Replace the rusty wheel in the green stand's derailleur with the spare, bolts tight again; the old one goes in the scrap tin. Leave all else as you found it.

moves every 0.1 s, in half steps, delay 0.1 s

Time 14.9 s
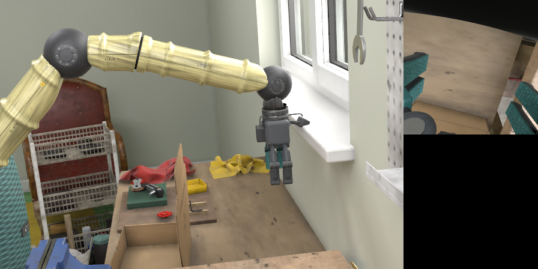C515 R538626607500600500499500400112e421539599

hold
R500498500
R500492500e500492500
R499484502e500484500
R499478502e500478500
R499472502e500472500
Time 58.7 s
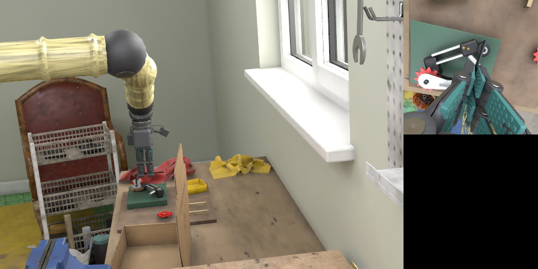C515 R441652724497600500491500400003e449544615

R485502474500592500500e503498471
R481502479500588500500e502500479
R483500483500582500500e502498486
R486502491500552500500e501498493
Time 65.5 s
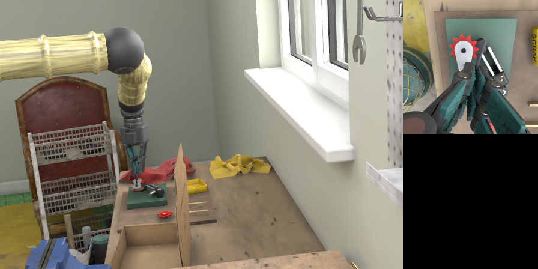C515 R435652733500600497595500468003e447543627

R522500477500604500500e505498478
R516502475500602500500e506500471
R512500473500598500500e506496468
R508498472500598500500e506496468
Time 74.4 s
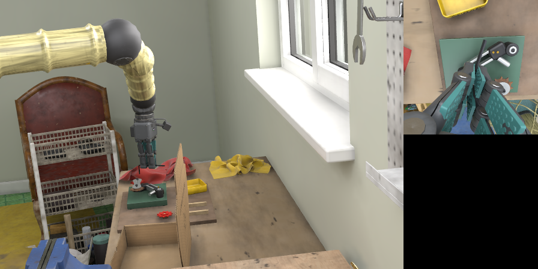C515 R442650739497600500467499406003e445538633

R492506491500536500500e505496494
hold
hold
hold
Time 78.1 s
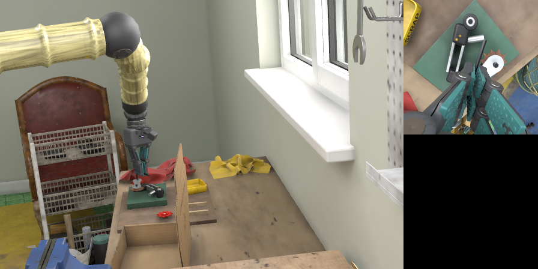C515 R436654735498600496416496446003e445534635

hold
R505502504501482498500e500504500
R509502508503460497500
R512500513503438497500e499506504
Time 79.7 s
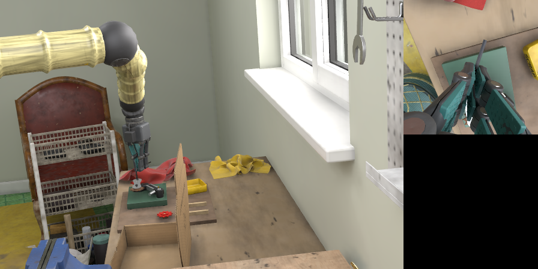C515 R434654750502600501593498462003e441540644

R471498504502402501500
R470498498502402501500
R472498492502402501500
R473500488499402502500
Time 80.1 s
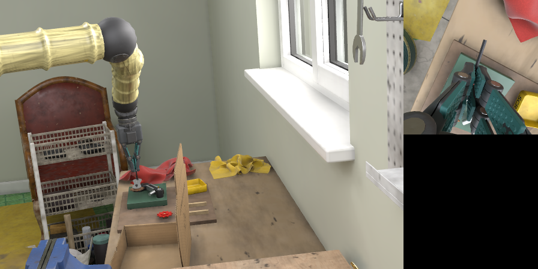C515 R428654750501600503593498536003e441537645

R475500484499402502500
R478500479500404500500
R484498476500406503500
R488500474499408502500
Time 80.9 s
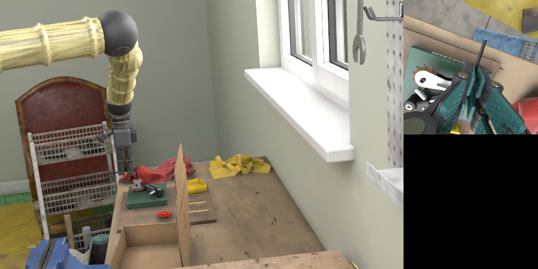C515 R423654740497600502477497597003e443533639

R511500478498414499500
R514500480498414499500
R518500481500416500500
R516500487500432500500
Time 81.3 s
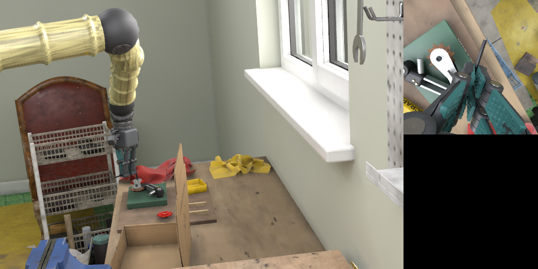C515 R425654735497600500422498563003e444531636

R514498493498452499500
R507492498497474500500e515572458
R500488500500498500500
R493494502501536498500
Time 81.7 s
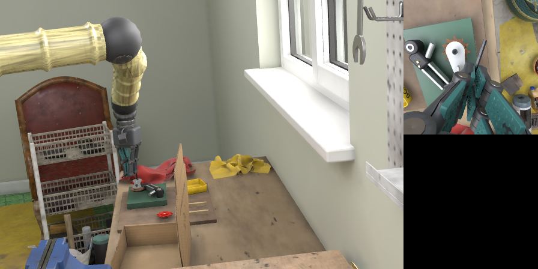C515 R428653734497600498407498537003e446537632

R482494511501570498500e498498512
R475498521498584499500e497504513
R481500523500586500500e496502517
R486502522500588500500e496500520
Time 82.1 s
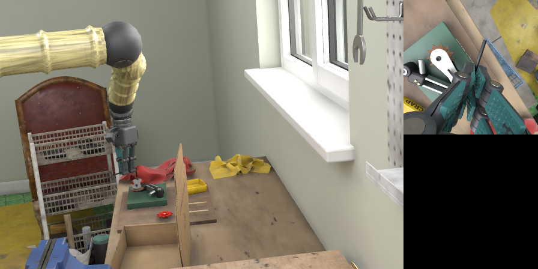C515 R424652737498600500437499578003e446539631

R491500523501588498500e496500520
R492500525501588498500e494500519
R497500529500590500500e493500520
R502498528500592500500e495500522
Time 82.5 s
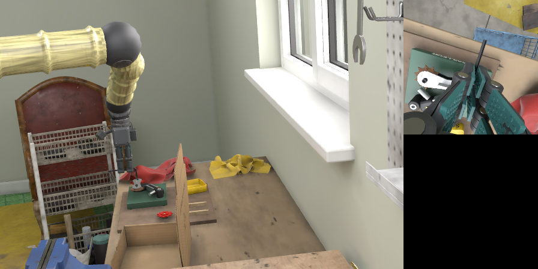C515 R422652742498600501500498600003e444539636

R509498526501592498500e495500522
R513500524501594498500e494500519
R516500524501596498500e496502517
R520500520501596498500e494502516
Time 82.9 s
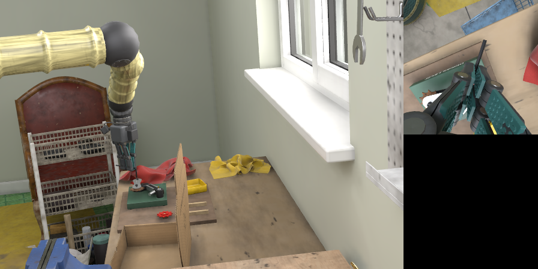C515 R425652748500600502565498576003e443540640

R524500515501598498500e497498513
R528500510500600500500e496498507
R530498505500600500500e498498506
R528498498501598498500e501496498
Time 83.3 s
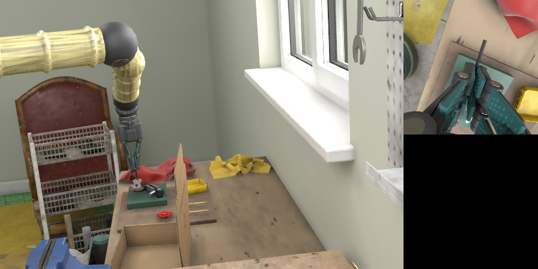C515 R430652751501600502599499511003e442540643

R528500492501600498500e503496497
R527500489500600500500e504494495
R524500484500600500500e502492494
R521500478500598500500
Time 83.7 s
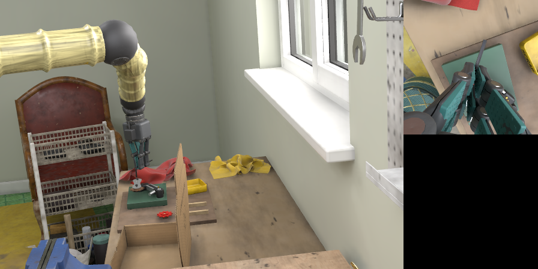C515 R436652749502600501580499439003e442539643

R516498475501598498500e506486484
R512498473500598500500e506490484
R506500471500596500500e506492484
R499500473500594500500e506492484
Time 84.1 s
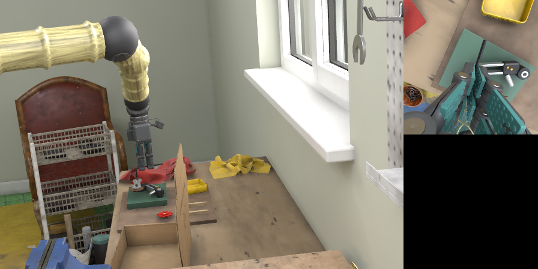C515 R440652744502600499517499401003e443536640

R495500472500594500500e506488481
R492498472500594500500e504484485
R485500474500592500500e503488490
R484498481500590500500e502486491
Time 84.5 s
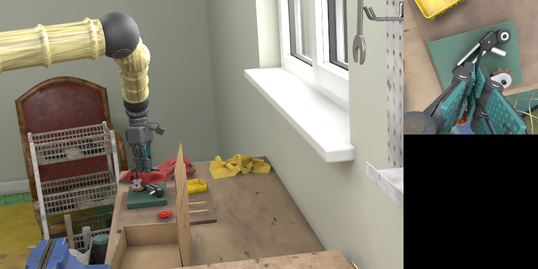C515 R439653737501600498448499414003e444534636

R480502483500584500500e501490496
R486500491500552500500e501494496
R495502496
R500504500
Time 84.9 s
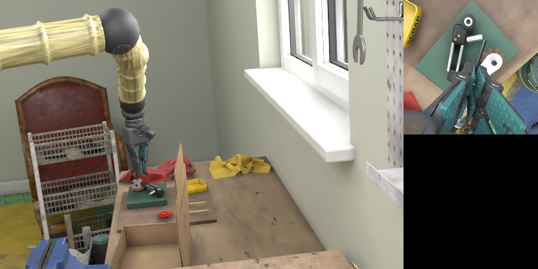C515 R435653735500600498414499448003e445531634

R502504501500496500500
R503504503500488500500
R503504503500484500500
R500504503498494499500
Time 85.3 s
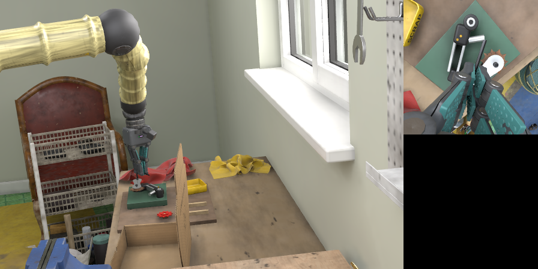C515 R436653735499600498417498444003e445532634

R497504500498508499500
hold
hold
hold
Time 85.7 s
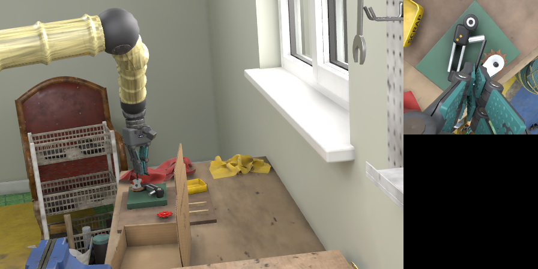C515 R436653735500600498416499446003e444531635

R496500499496504502500
R494496498495508503500
hold
R499498502
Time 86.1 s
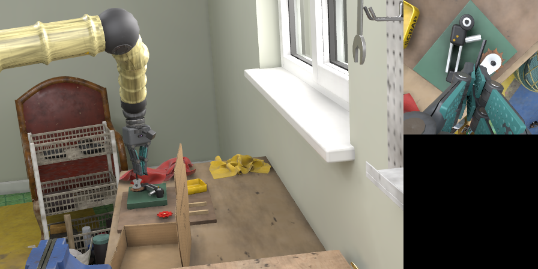C515 R435653735498600496414496449003e444531635

R500502500
R502504501500496500500e501510498
R503504503500488500500e501512498
R503504503500484500500
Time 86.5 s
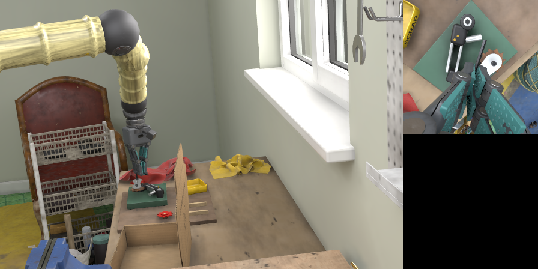C515 R436653735498600495416496447003e444532636

R500504500500494500500
R497504497500508500500
hold
hold
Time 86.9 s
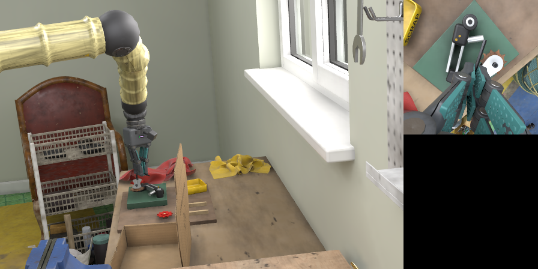C515 R436654735498600496416496445003e444533635

hold
R502500504500482497500
R508500509500460497500e498502506
R514500514501436498500e499510504
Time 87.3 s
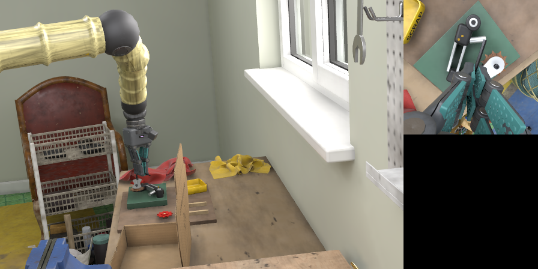C515 R436654735500600496422497438003e444532636

R514500520502418501500e499512504
R512500523500412500500e497514513
R508500528500410500500e496514515
R504500529500406500500e496516515
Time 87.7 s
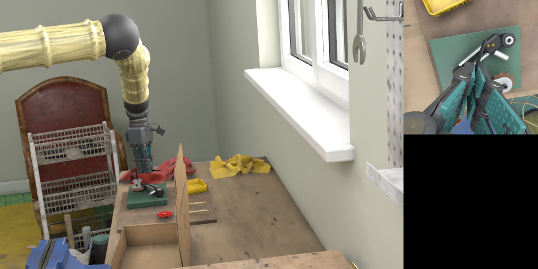C515 R439654740502600496472497404003e444535638

R498500530502406501500e496514515
R494500529502406501500e496512515
R490500528502404501500e495508512
R482500527500402500500e495510512
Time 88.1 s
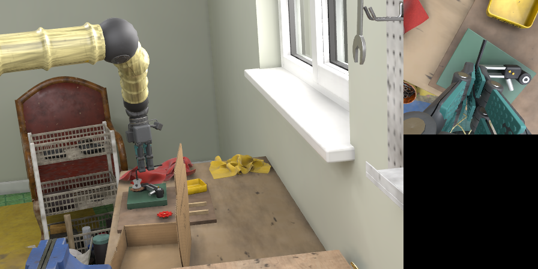C515 R439654746503600499542497409003e442538641

R478500523500402500500e498508509
R475500518502402501500e499506507
R473500514502402501500e500504503
R469498508502400501500e500506497
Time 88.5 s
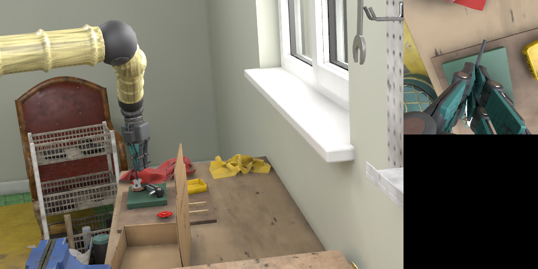C515 R434654750504600501593497463003e441539644

R471500504499400502500e502506491
R470500498499402502500e502508494
R472500492500402503500e505504488
R473500488500402503500e506502484
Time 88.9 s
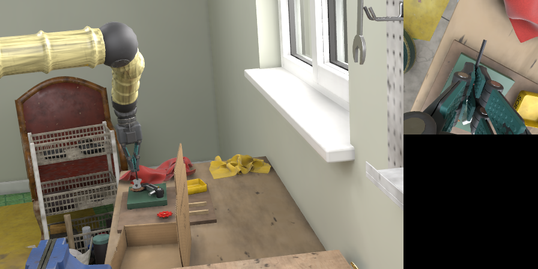C515 R428654750502600503593497537003e442540643

R476500482502404501500e507504482
R478500479502404501500e507502482
R484500476500406503500e508504478
R488500474499408502500e507500480
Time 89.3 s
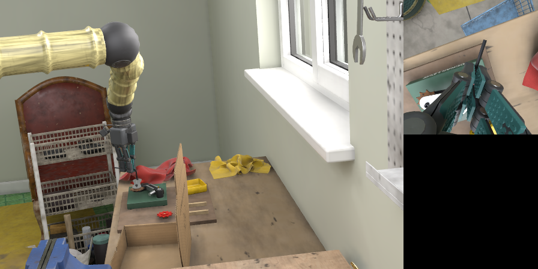C515 R423654746499600504544497590003e443540640

R492500472499410502500e507500480
R498500475497410503500e507500480
R502500473497410503500e507502480
R506500474499412502500e507502480
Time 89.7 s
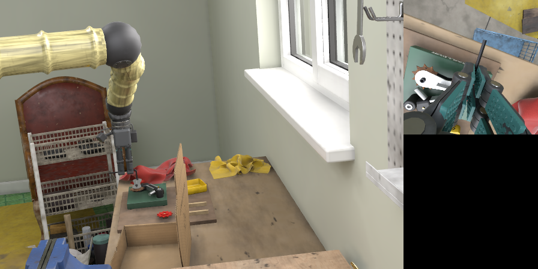C515 R423654740497600502477498597003e444540635

R509500477499414502500e506500481
R515500479499414502500e506502484
R517500483499416502500e503502487
R516500487498432499500e502502491
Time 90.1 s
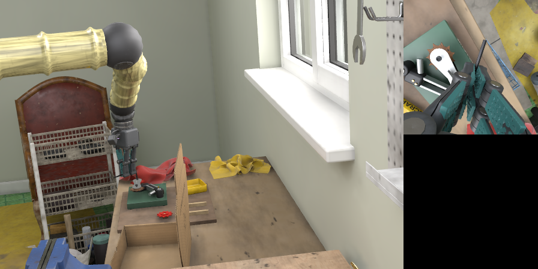C515 R426654735496600500422497563003e446540631

R512500492498452499500e501500496
R507494495500474500500
R500490500500498500500
R489490504500536500500
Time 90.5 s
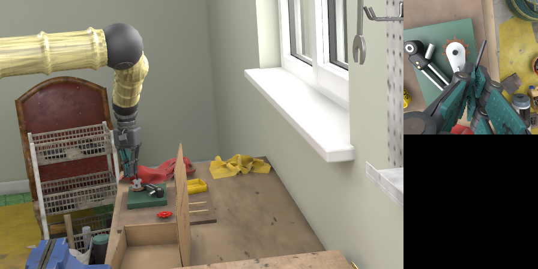C515 R428653734497600499407497537003e446540629

R480494512500570500500e499498507
R480498517500584500500e498504512
R483500520500586500500e497502513
R486498522500588500500e496498517
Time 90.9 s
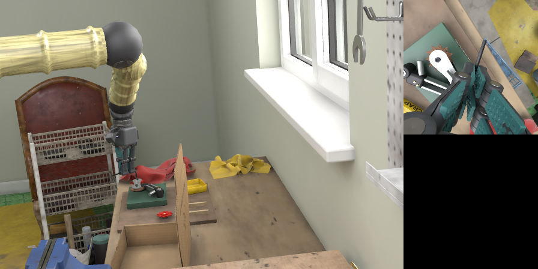C515 R424652737496600500437497578003e446539631

R489500525500588500500e495500522
R492500528501588498500e494500519
R498500527501590498500e495502522
R504500527501592498500e493500523
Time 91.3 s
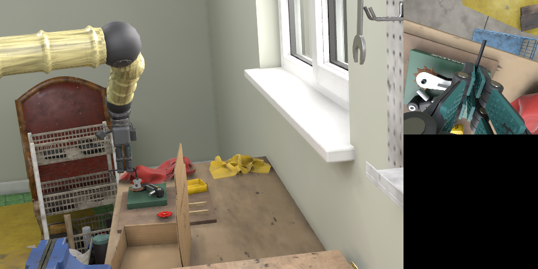C515 R422652742497600503500497600003e445539635

R508500528500592500500e492498522
R512500526500594500500e493500520
R516498521501596498500e494496516
R521498518501596498500e494496516
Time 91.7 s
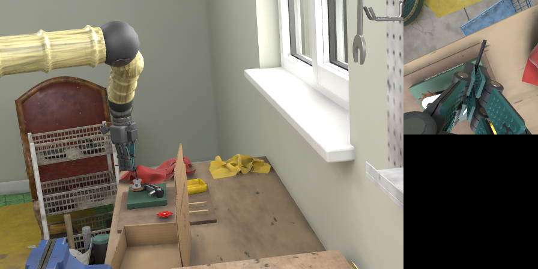C515 R424652748499600504565498576003e443539640

R524498515501598498500e494496516
R528500510500600500500e495496512
R530500505500600500500e497498510
R530500499501600498500e499498504
